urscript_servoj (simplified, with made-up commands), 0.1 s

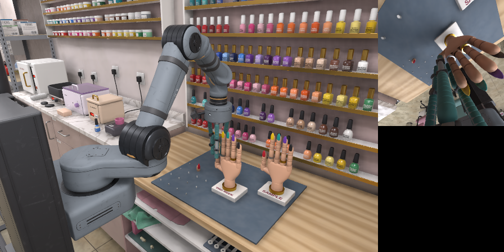R joints 46 -53 28 102 -15 59 -12, 532 -65 159, -1 0 -100, 6 -100 0, 25. Torso joints 762. Base. Camera -187 -622 620, 67 65 -36, 69 -72 -2
servoj([0.7949, -0.9200, 0.4864, 1.7822, -0.2687, 1.0259, -0.2121])
rq_move(205)
set_torso([0.762])
set_base([0.000, 0.000, 0.0000])

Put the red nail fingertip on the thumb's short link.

servoj([0.7324, -0.9144, 0.4738, 1.7236, -0.2969, 1.1129, -0.3121])
rq_move(193)
